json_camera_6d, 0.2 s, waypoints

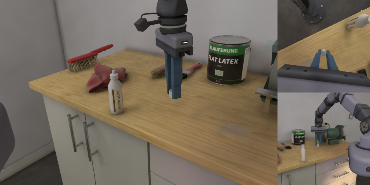R 97 -3 690, 8 90 43, -29 -39 87, 24. Camera 389, -5 -91 -42
{"arm": {"position": [0.097, -0.003, 0.690], "rotation": [-0.954, 0.193, -0.231, -0.291, -0.393, 0.872], "gripper": 0.024}}

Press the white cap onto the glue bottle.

{"arm": {"position": [0.048, -0.039, 0.696], "rotation": [-0.849, 0.279, -0.448, -0.523, -0.334, 0.784], "gripper": 0.000}}
